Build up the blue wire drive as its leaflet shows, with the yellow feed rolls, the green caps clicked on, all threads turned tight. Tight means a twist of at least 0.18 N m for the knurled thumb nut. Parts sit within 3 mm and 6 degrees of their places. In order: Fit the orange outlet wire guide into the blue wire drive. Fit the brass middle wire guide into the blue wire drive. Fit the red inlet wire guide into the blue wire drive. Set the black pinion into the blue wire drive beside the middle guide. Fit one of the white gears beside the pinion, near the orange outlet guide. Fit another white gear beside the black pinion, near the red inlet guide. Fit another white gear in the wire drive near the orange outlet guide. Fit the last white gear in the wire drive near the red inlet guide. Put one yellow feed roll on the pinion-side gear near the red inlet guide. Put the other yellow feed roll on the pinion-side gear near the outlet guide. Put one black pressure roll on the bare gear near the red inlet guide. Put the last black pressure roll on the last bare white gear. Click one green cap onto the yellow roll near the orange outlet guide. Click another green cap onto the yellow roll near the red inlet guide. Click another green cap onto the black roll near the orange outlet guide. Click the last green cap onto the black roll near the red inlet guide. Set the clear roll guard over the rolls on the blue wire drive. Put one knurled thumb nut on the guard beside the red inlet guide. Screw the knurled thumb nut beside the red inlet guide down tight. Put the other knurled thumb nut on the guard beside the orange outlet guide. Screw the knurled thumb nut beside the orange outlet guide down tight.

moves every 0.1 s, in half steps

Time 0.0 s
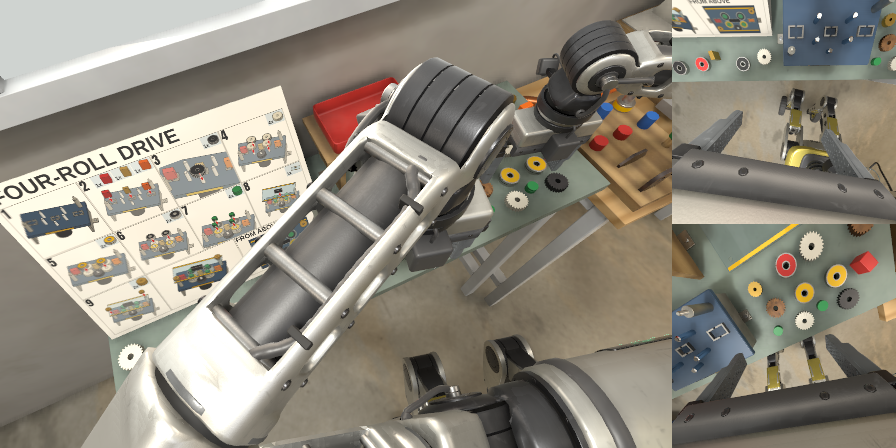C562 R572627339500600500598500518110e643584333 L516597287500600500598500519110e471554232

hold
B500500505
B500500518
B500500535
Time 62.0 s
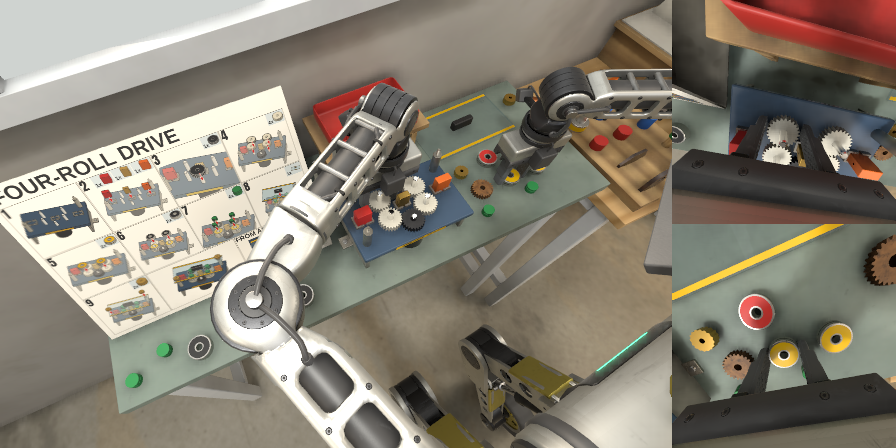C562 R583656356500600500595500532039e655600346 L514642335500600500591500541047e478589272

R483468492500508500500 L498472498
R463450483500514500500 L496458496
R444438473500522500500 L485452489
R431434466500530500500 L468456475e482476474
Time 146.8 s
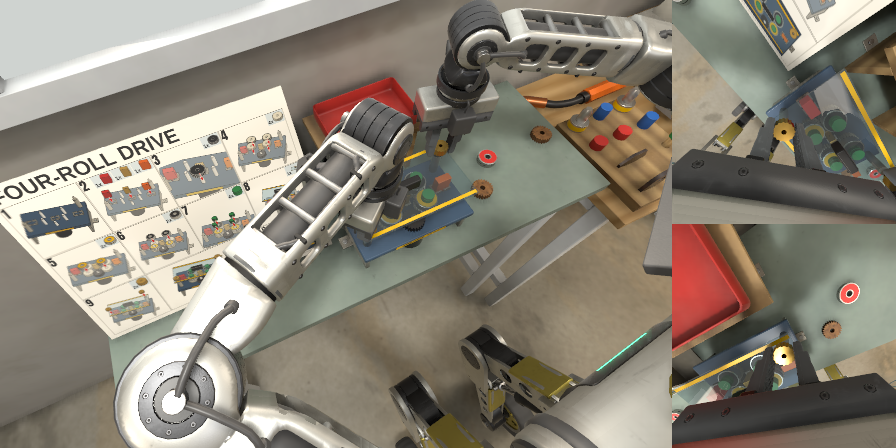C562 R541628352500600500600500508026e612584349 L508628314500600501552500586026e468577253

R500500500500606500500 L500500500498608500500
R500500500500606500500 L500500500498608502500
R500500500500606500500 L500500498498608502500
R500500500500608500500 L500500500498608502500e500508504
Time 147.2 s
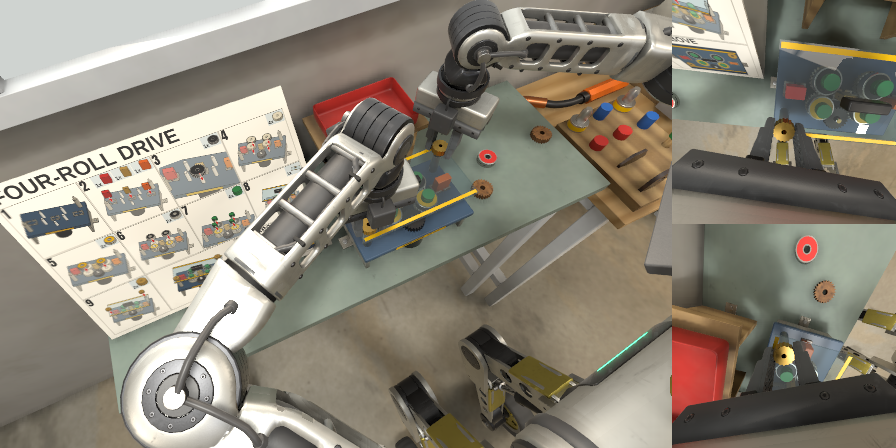C562 R541628352500600500575500434026e613583348 L508628314500600501598500521026e468580254

R500500500500608500500 L500500498498608502500
R500500500500606500500e500484496 L500500500500608502500
R498500500500606500500 L500500500500610500500
R498500500500606500500 L500500500498610502500
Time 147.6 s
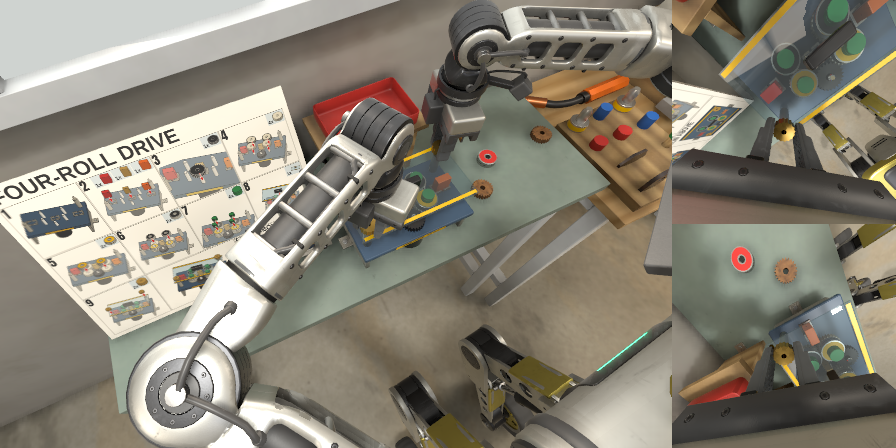C562 R541628352500600500504500400026e613580348 L508628314500600501582500443026e467583255

R500500500500606500500 L500500500498608502500e500508504
R500500500500606500500 L500500500500608500500
R500500500500606500500 L500500500500608500500
R498500500500606500500 L500500500500608500500e500508502
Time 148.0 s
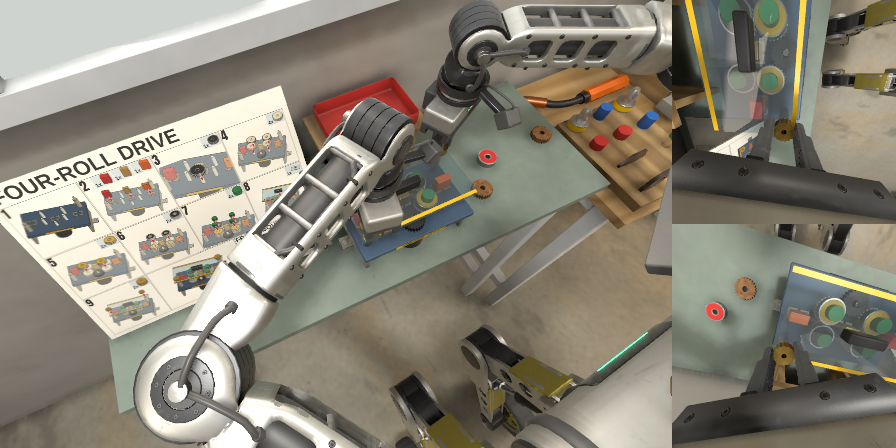C562 R541628352500600500438500421026e613578347 L508628314500600500524500403026e467586256

R500500500500608500500 L500500500500608500500
R500500500500608500500e499482494 L500500500498608502500
R500500500500606500500 L500500500498610502500
R500500500500606500500 L500500500500610500500
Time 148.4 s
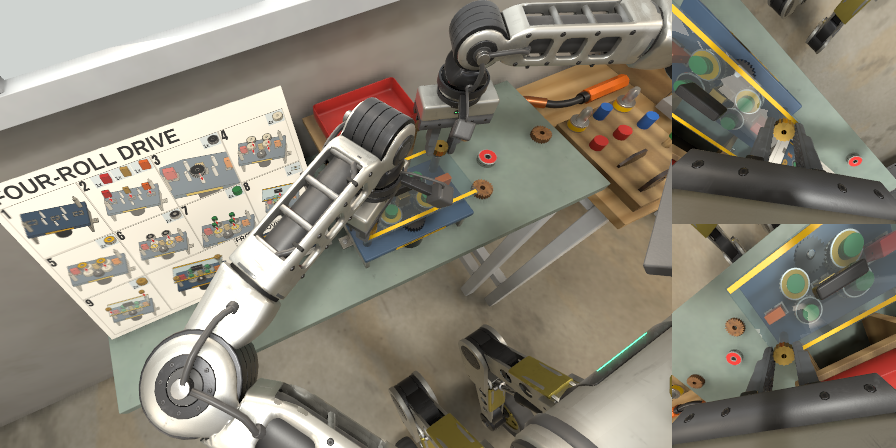C562 R541628352500600500400500500026e613575346 L508628314499600500437500422026e467588256

R500500500500606500500 L500500500500608500500e500508502
R500500500500606500500 L500500500498608500500
R500500500500606500500 L500500500498608500500
R500502500500606500500 L500500500500608502500e500506502
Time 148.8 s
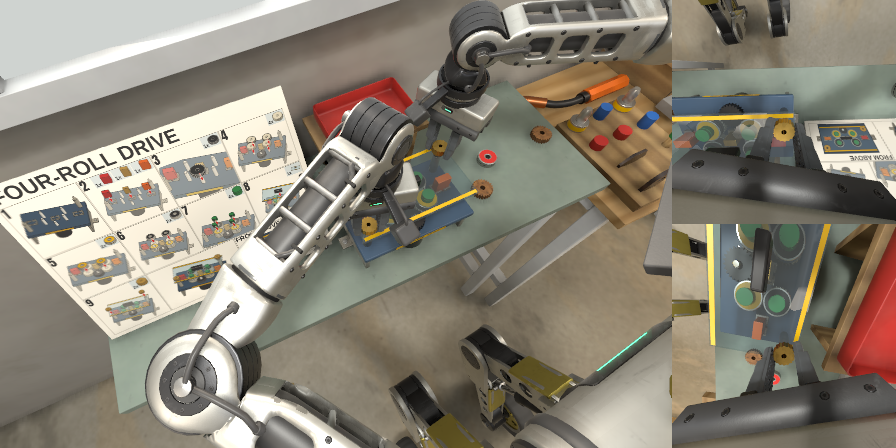C562 R541628352500600500431500572026e613572345 L508628314500600500400500493026e467590257

R500502500500600500511 L500500500500602502511
R500502500500562500500 L500500500500564500500
R500500500500522500500
hold
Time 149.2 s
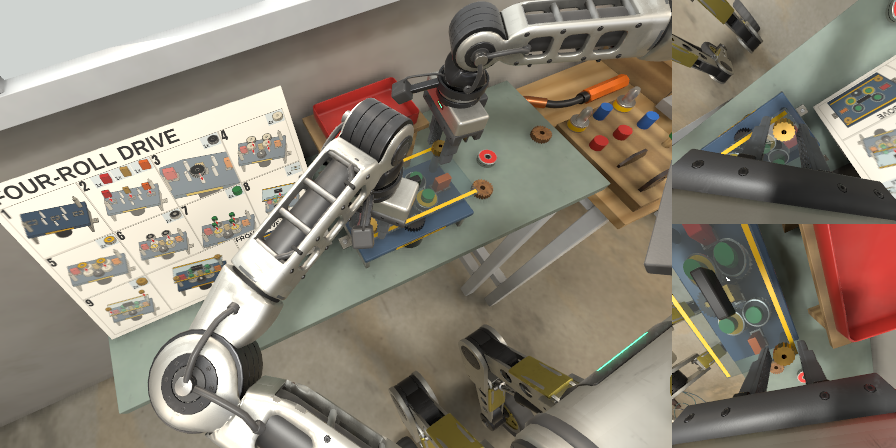C562 R541628352500600500472500596037e613570344 L508629314500600500409500540037e467591257

R500500500500492500500 L500500500500492500500
R500500500500454500500 L500500500500454500500
R500500502500416500500e502508504 L500500500500414500500
R500500500500398500500 L502500500500396500500
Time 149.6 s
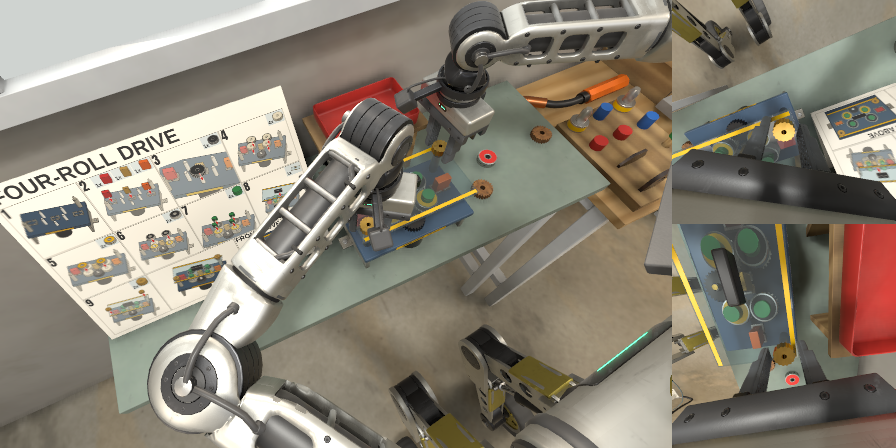C562 R541628352500600500442500582037e613571344 L508628314500600500400500508037e467591257

R500500500500394500500 L500500500500392500500e500486496
R500500500500392500500 L500500500500392500500
R500500500500394500500 L500498500502392500500
R500500500500394500500 L500500500502392500500e500488496
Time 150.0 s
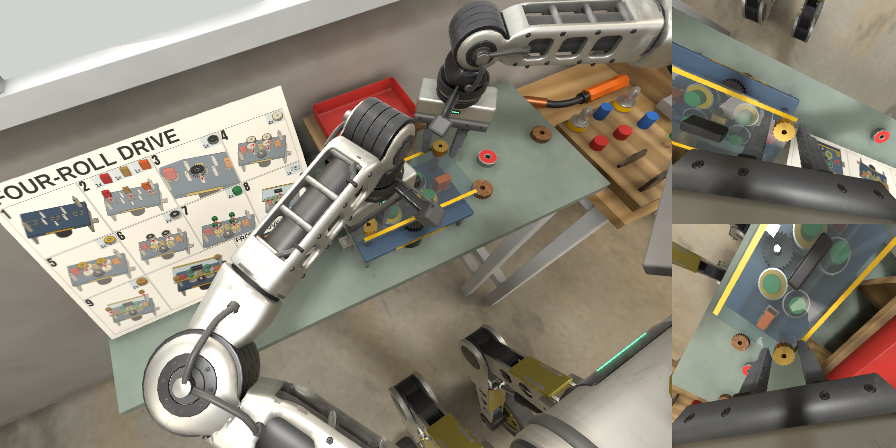C562 R541628352500600500403500525037e613575346 L508628314500600500419500441037e467589257

R500500500500394500500 L500500500500390500500
R500500500500394500500 L500500500500390498500
R500500500500394500500 L500500500502392498500e500488496
R500500500500394500500 L500500500502392500500
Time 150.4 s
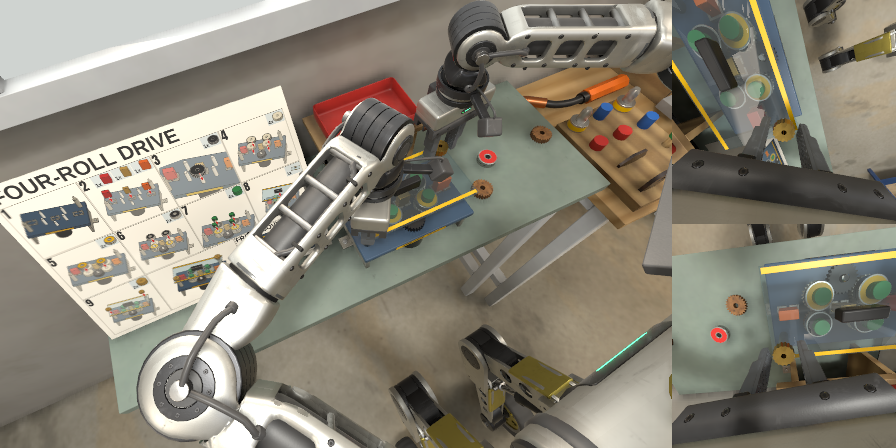C562 R541628352500600500415500448037e613578347 L508629314500600500489500401037e467586256

R500500500500394500500 L500500500500392500500
R500500502500394500500e500506502 L500500500500392498500e502486498
R500500500500394500500 L500500500500392498500
R500500500500394500500 L500500500500392500500
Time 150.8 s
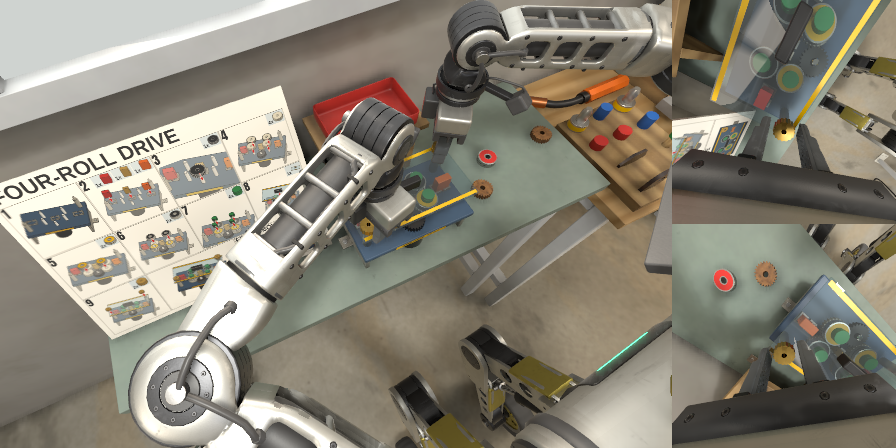C562 R541628352500600500488500401037e613580348 L508628314500600500572500431037e467583255

R500500500500392500500 L500500500500392500500e502486496
R500500500500392500500 L500500500502392500500
R500500500500394500500 L500500498502392500500
R500500500500394500500 L500500500500392498500e502486496
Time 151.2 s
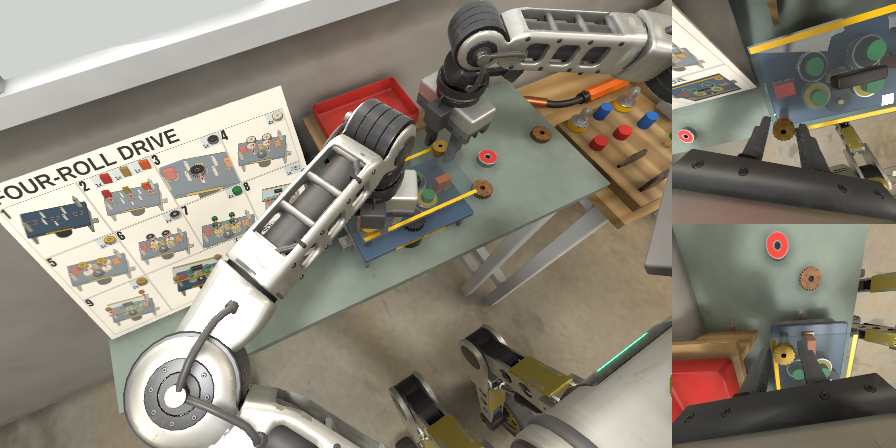C562 R541628352500600500564500423037e612583348 L509629313499600501600501505037e468581254

R500500500500394500500 L500500500500392498500
R500500500500394500500 L500500500500392500500
R500500500500394500500 L500500500502392500500e504484496
R500500500500394500500 L500500500502392500500
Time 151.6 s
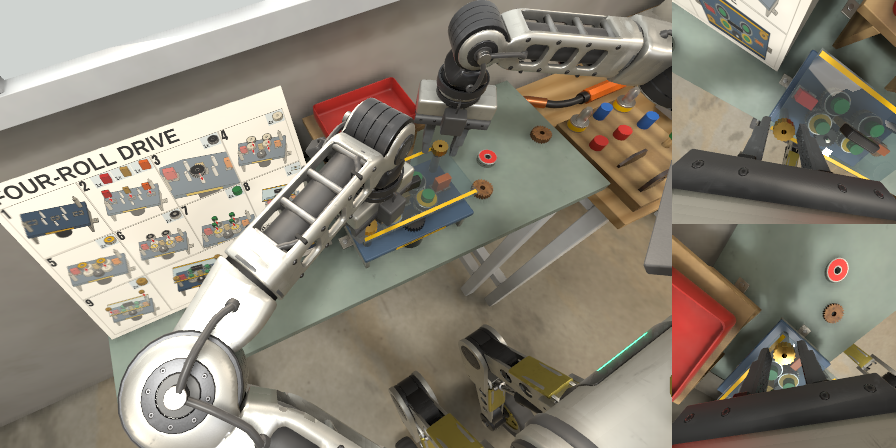C562 R541628352500600500599500483037e612585349 L508629313499600500572500570037e468577254

R500500500500394500500e500502500 L500498500500392498500
R500500500500394500500 L500500500500392498500
R500500500500394500500 L500500500502392500500e506480497
R500500500500394500500 L500500500502392500500
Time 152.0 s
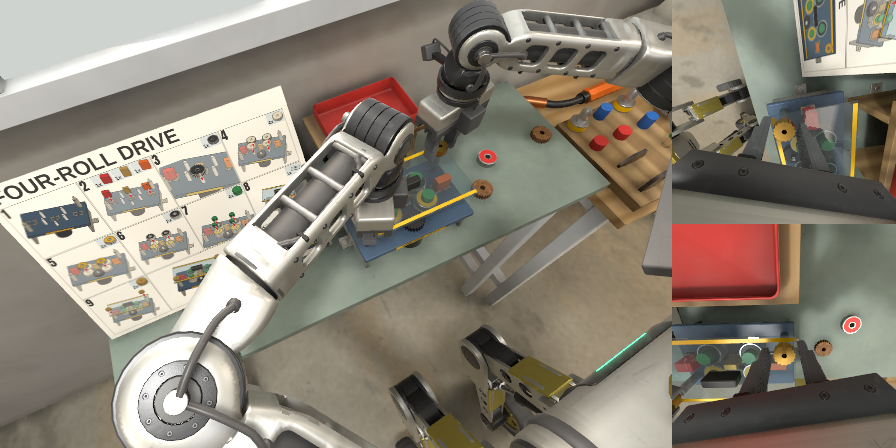C562 R541628352500600500575500567037e612586349 L508629313500600500488500599037e469574253

R500500500500400500500 L500498500500398500500
R500500500500438500500 L500500500500436500500
R500502500500478500500
hold
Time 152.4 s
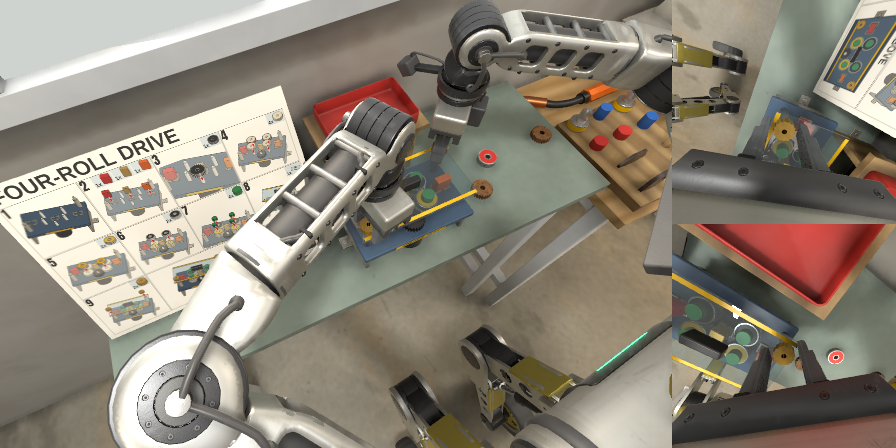C562 R541628352500600500536501593037e612587349 L509628314499600500443500582037e470572253

R500500500502500500463 L500500500500500500463
hold
hold
hold
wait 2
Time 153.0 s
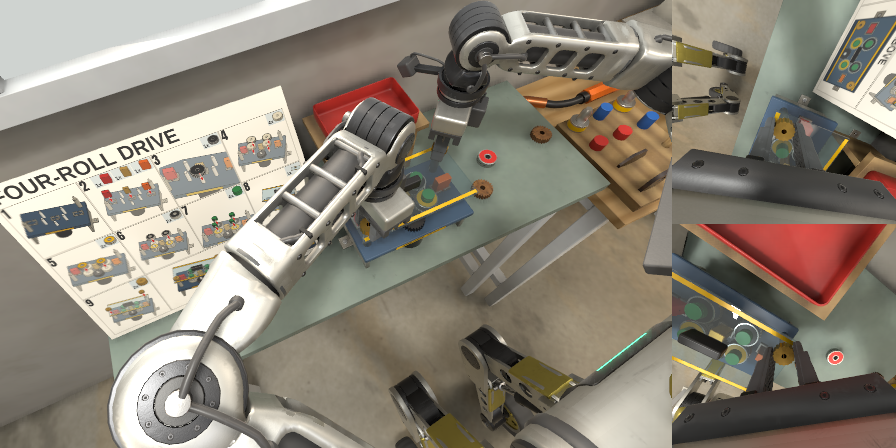C562 R541628352500600500535500594026e612587349 L508628314499600500443499582026e470572253

R500500500500546500500 L500500500500546500500e498502498
R500500500500590500500 L500500500500592500500
R500500500498604500500 L500500500498606500500
R500500500498606500500 L500500500498608500500e494516503
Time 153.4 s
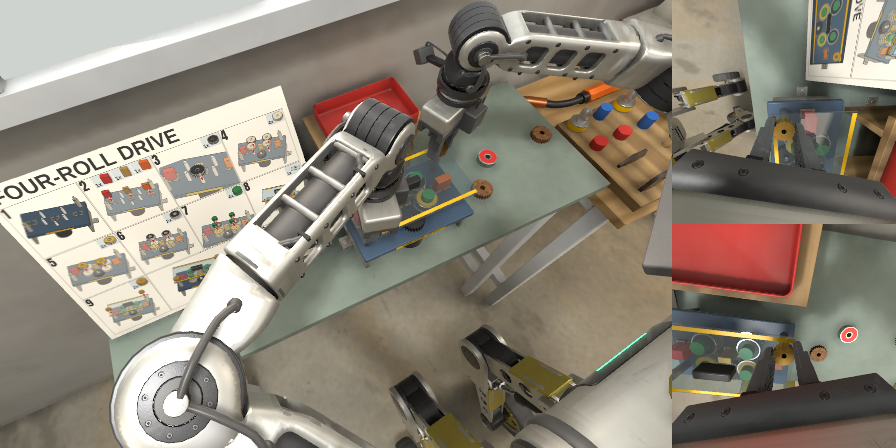C562 R541628352500600500578500563026e612586349 L508628314499600500493500600026e469574253

R500500500500608500500 L500500500498608500500
R500500500500606500500 L500500500500608500500
R500500500500606500500e502486496 L500500500500608500500e496514502
R500500500500606500500 L500500500498608500500
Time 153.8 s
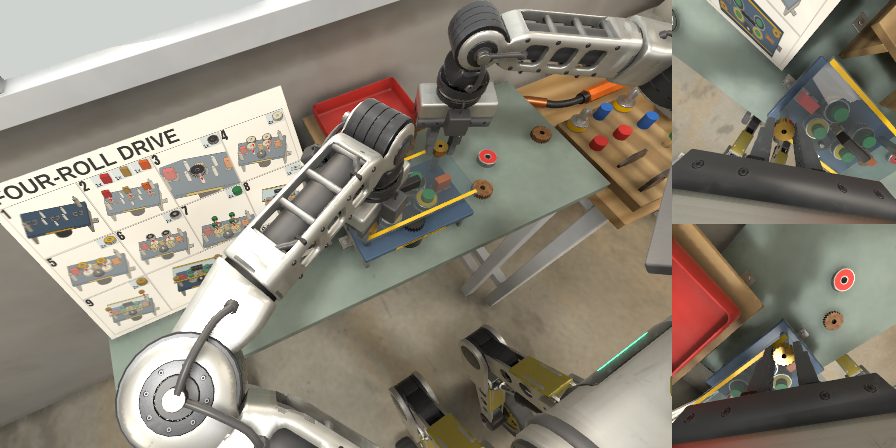C562 R541628352500600500600500498026e612584349 L508628314500600500560500580026e468578254

R500500500500606500500 L500500500498608502500
R498500500500606500500 L500500500500610502500e498512504
R498500500500608500500 L500500500500610500500
R498500500500608500500 L500500500498608500500
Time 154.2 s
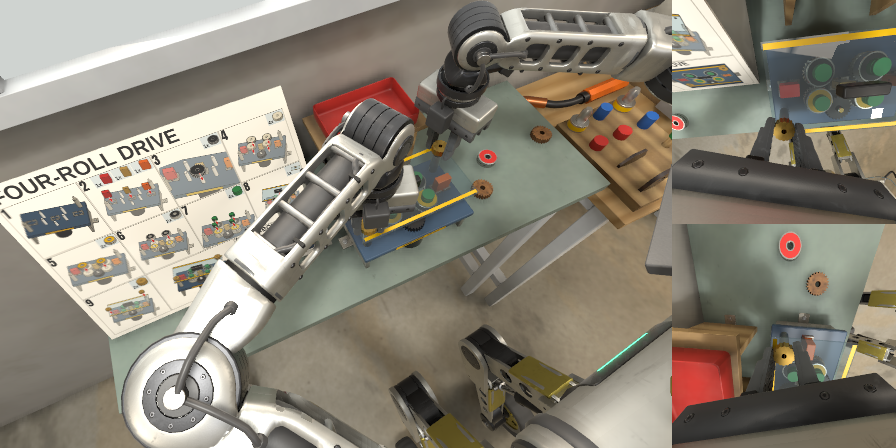C562 R541628352500600500560500420026e613582348 L508628313500600501600500500026e467581254

R498500500500606500500 L500500500498608502500e500510504
R498500500500606500500 L500500500500608502500
R498500500500606502500 L500500500500608500500
R498500500500606502500e502484496 L500500500500608500500e500510504
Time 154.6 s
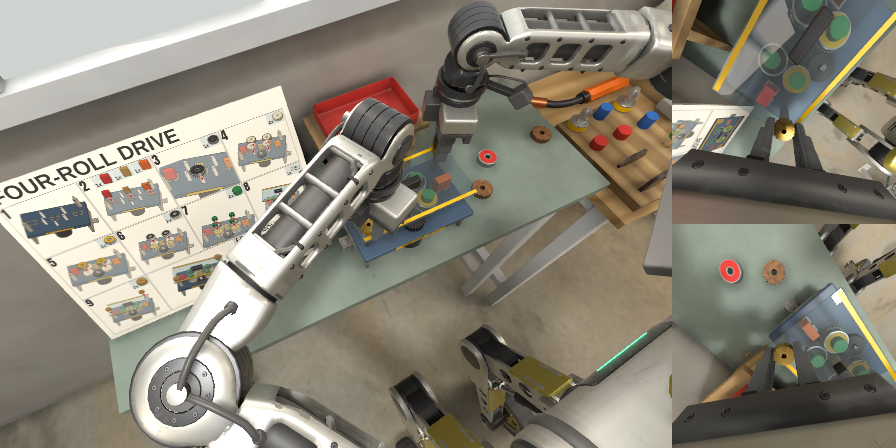C562 R541628352500600500494500400026e613581348 L508629314500600500576500435026e467584255

R498500500500606500500 L502500500500608502500
R498500500500606500500 L502500500500610502500
R498500500500608500500 L502500500500610500500e500510504
R498500500502608500500 L502500500498608500500
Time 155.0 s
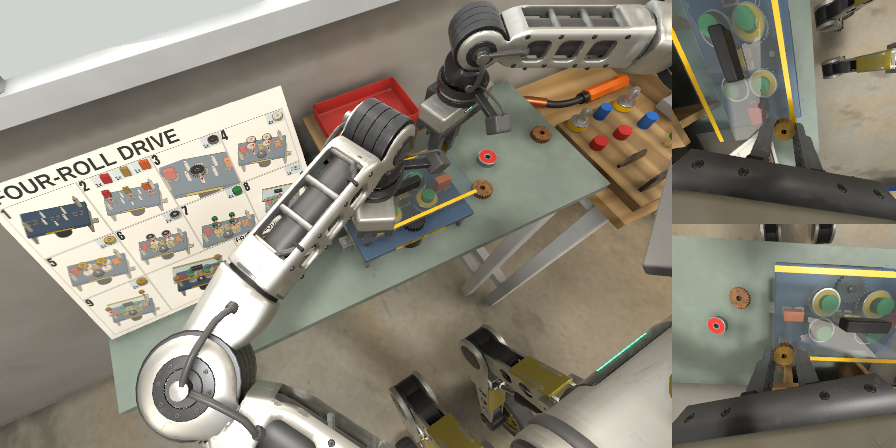C562 R541628352500600500417500444026e613577347 L508629314500600500493500400026e467586256

R498500500502606500500 L500500500498608500500
R500500500500606500500 L500500500500608500500e500508502
R500500500500606500500 L500500500500608500500
R500500500500606500500 L500500500500608500500
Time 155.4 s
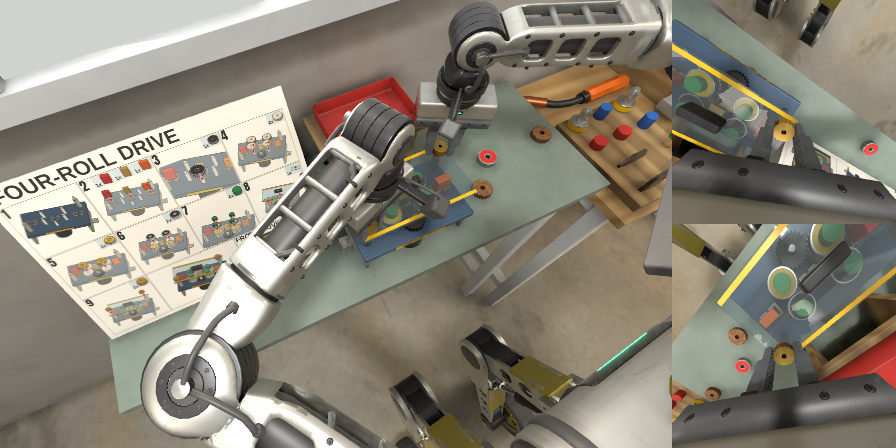C562 R541628352500600500402500520026e613575346 L508629313500600500423500436026e467589257

R500500500500606500500e499480492 L500500500500608500500
R500500500500606500500 L500500500500610502500
R500500500500606500500 L500500500500610502500e502506504
R500500500500600500511 L500500500498600502511
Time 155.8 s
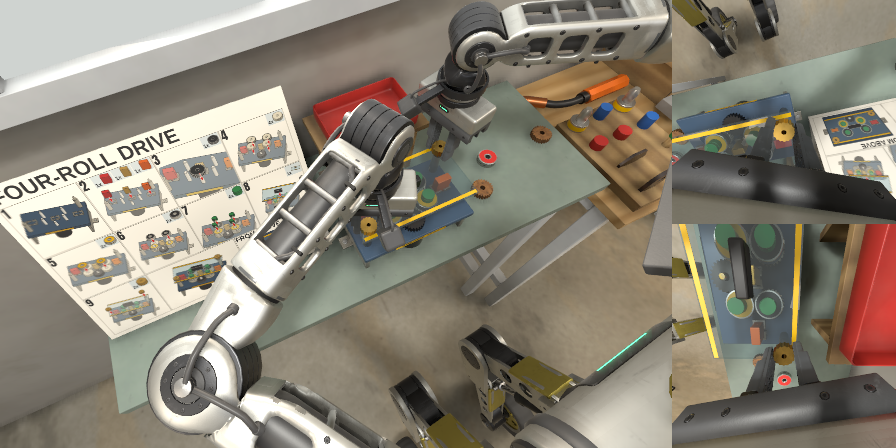C562 R541629352500600500446500584026e613571344 L508629313500600501401500514026e467591257

R500500500500562500500 L500500500498562500500
R500500502500522500500 L500500500500522500500
hold
R500500500500492500500 L500500500500492500500
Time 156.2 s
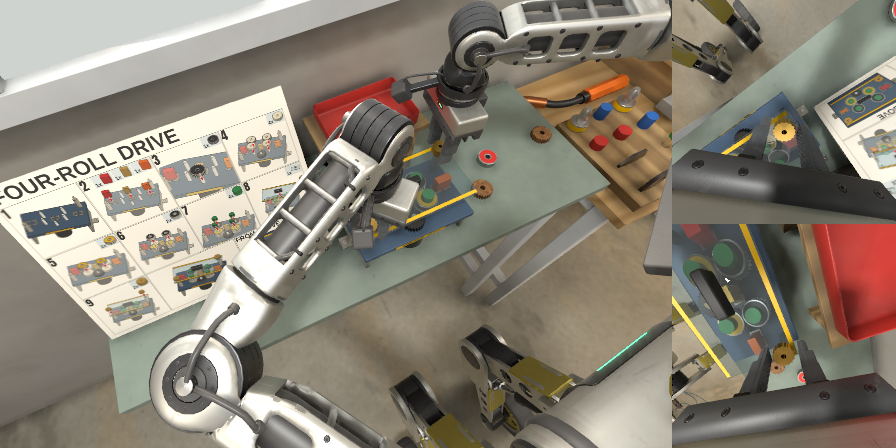C562 R541628352500600500472500596037e613570344 L508629313500600501409500540037e467592257

R500500500500454500500 L500500500500454500500e500490498
R500500500500416500500 L500500500500414500500
R500500500500398500500 L500500500500396500500
R500500500500394500500 L500502500500392500500
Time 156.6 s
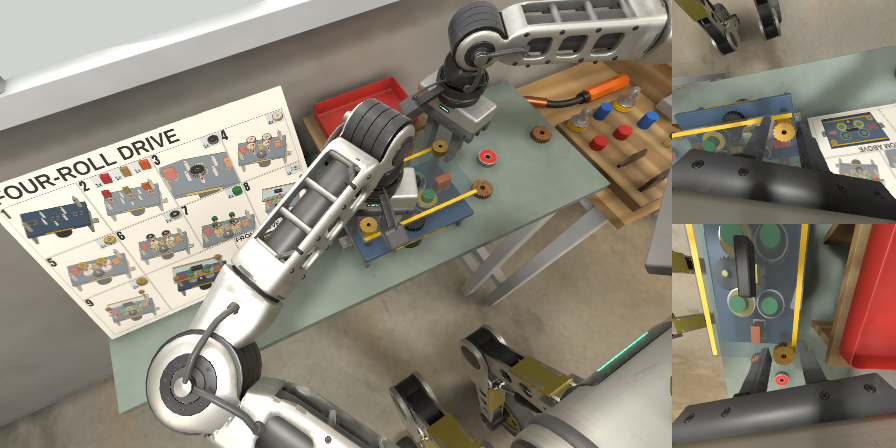C562 R541628352500600500435500576037e613572345 L508629313500600500400500498037e467590257

R500500500500392500500 L500500500502392500500e500486496
R500500500500392500500 L500500500502392500500
R500500500500394500500 L500500500500392500500
R500500500500394500500 L500500500500392498500e500488496
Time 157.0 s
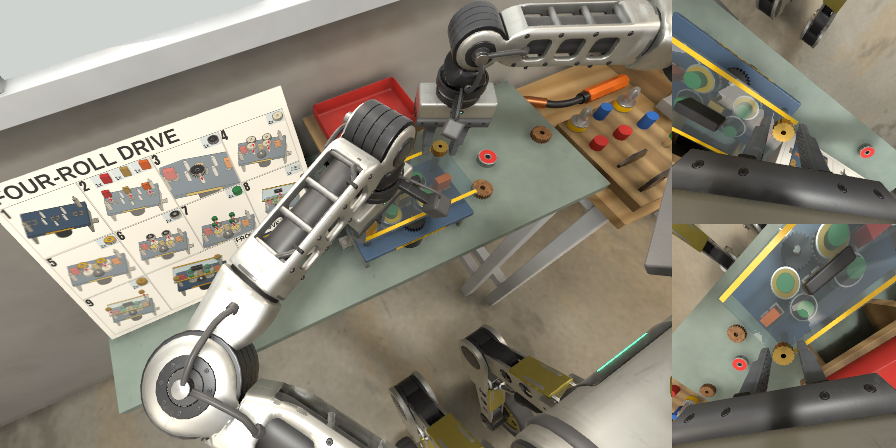C562 R541628352500600500400500495037e613576346 L508629313499600500441500419037e467588256

R500500500500394500500 L500500500500392498500
R500500500500394500500 L500500500500390500500
R500502500500394500500e502508502 L500500500500390500500
R500500500500394500500 L500500500502392500500e501484494
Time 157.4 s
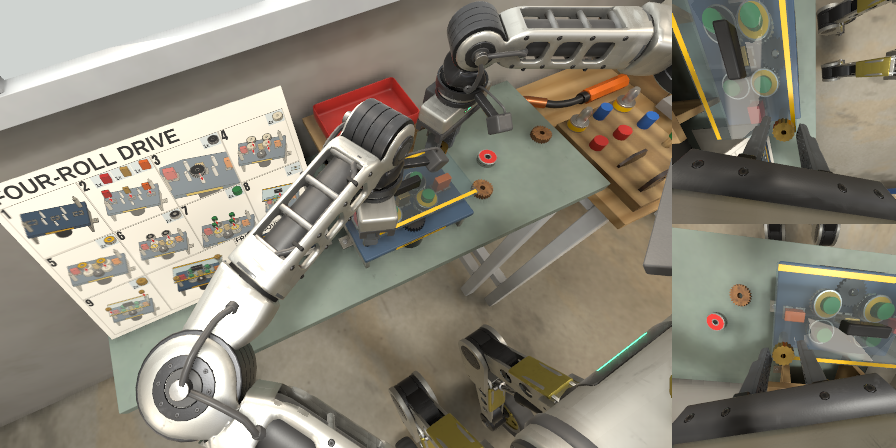C562 R541629352500600500434500425037e613579347 L508629313500600500519500402037e467586256

R500498500500394500500 L500498500502392500500
R500500500500394500500 L500498500500392500500
R502502500500394500500 L500500500500392498500
R500500500500394500500 L500502500500392498500e502486496
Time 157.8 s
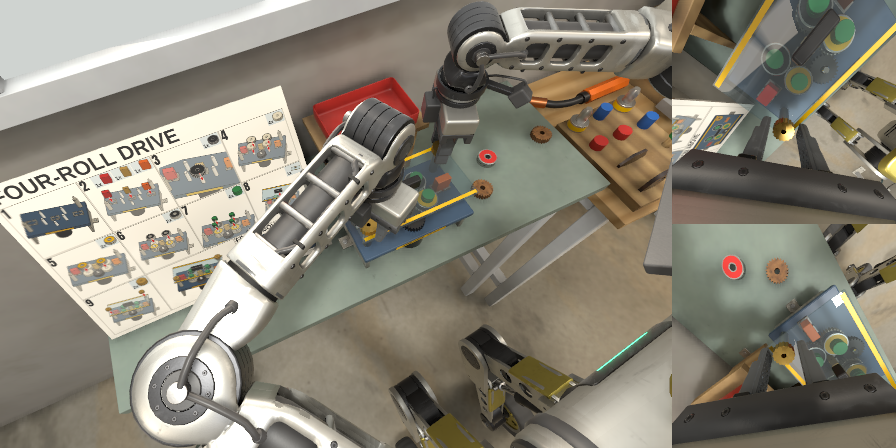C562 R541629352500600500509500400037e613581348 L508629314500600500585500447037e467583255

R500500500500394500500 L500500500500392500500
R500500500500394500500 L500498500502392500500
R500500500500394500500 L500500500502392500500e502486496
R500500500500392500500 L500500500500392498500
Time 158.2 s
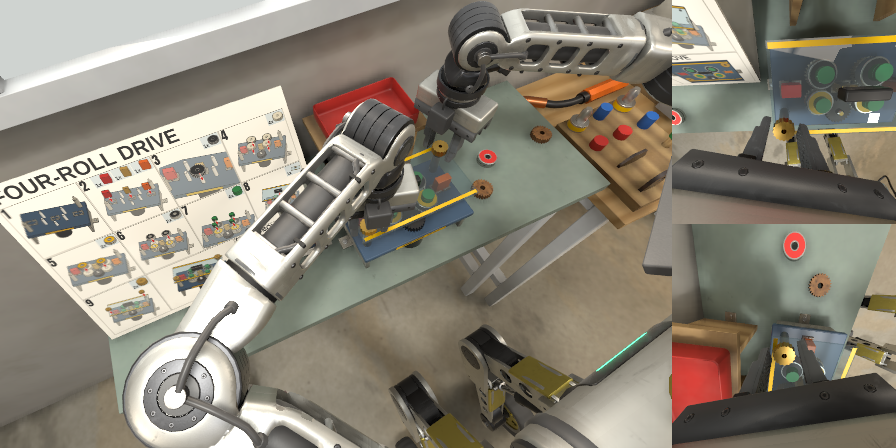C562 R541628352500600500578500437037e613584349 L508629313499600500597501526037e468580254

R500500500500392500500 L500500500500392498500
R500500500500394500500e498502500 L500500500502392500500e504482496
R500500500500394500500 L500500500502392500500
R500500500500394500500 L500500500500392500500
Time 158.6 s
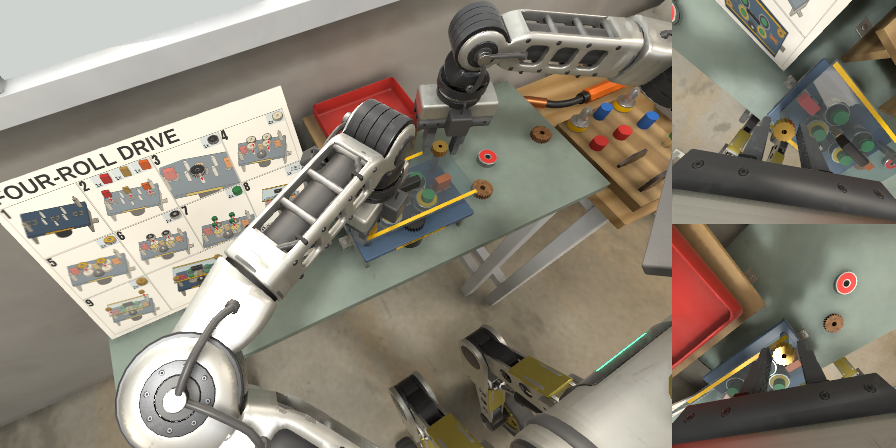C562 R541628352500600500599500513037e613585349 L508629313499600501547500588037e468577253

R500502500500394498500 L500500500500392498500e504482496
R498500500500394498500 L500500500502392498500
R500498500500394500500 L500500500502392500500
R500500500500402500500 L500500500500398500500
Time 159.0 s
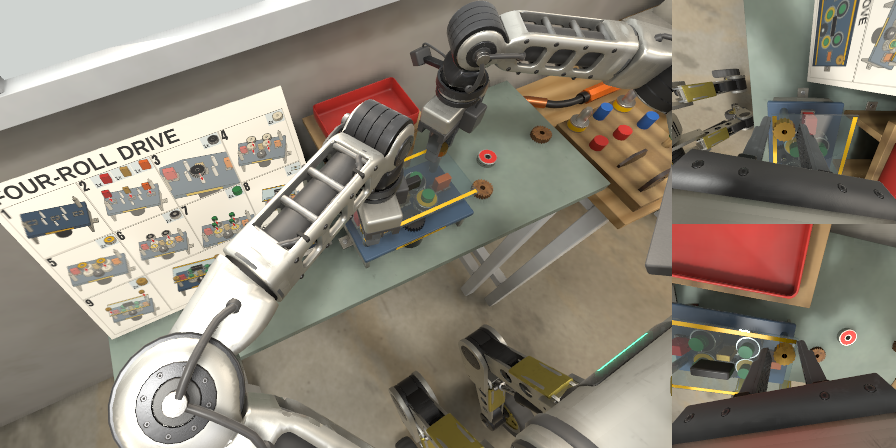C562 R541628352500600500559500580037e612587349 L508629313500600500468499595037e469574253

R500502500500438500500 L500500500500436500500
hold
hold
R500498500500500500463 L500500500500500500463
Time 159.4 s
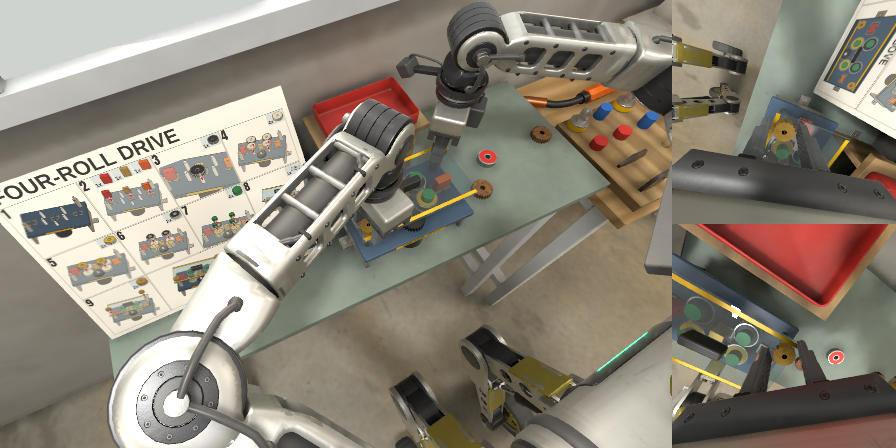C562 R541629352500600500535500594037e612587349 L508629313499600500443500582037e470573253

hold
hold
R500500500
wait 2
R500500500500544500500 L500500500500546500500e500500500
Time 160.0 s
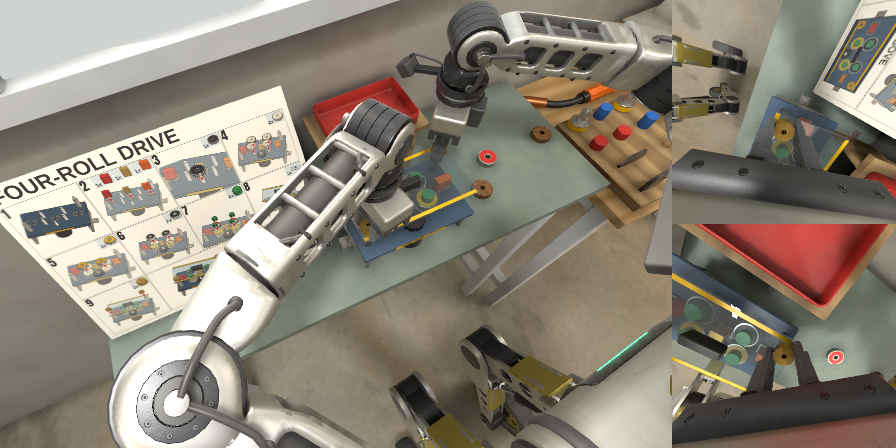C562 R541629352500600500535500594026e612587349 L508629314499600500443500582026e470573253

R500500500500590500500 L500500500500592500500
R500500500500606500500 L500500500500608500500
R500500500500606500500 L500500500498608500500
R500500500500606500500e502488498 L500500500498608500500e498512504
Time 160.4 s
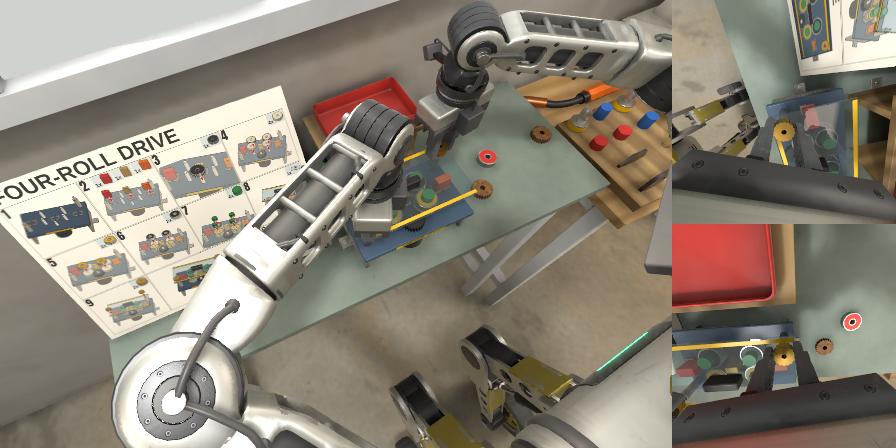C562 R541629352500600500589500546026e612586349 L508629314500600500514500599026e469576253

R500500500500606500500 L500500500500608500500
R500500498500606500500 L500500500500608502500
R500500498500606500500 L500500500500608502500
R498500498500606500500 L500500500498608502500e498512504
